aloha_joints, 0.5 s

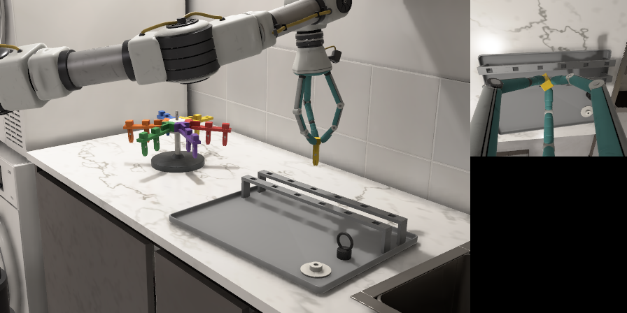R joints 110 53 -98 59 -92 98 -59, 640 -470 180, 5 -13 -99, -45 -89 9, 13, tips 0 -14 198, 9 5 198, -12 7 198. Torso joints 353. Base. Camera -357 -1445 588, 59 75 -31, 79 -62 0
[1.916, 0.930, -1.714, 1.027, -1.608, 1.716, -1.037, 0.07, 0.000, -0.014, 0.198, 0.009, 0.005, 0.198, -0.012, 0.007, 0.198, 0.353, 0.000, 0.000, 0.000]

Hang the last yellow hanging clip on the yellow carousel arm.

[1.885, 0.774, -1.664, 1.108, -1.540, 1.706, -1.132, 0.00, 0.000, -0.006, 0.195, 0.001, 0.000, 0.195, -0.001, -0.001, 0.194, 0.353, 0.000, 0.000, 0.000]
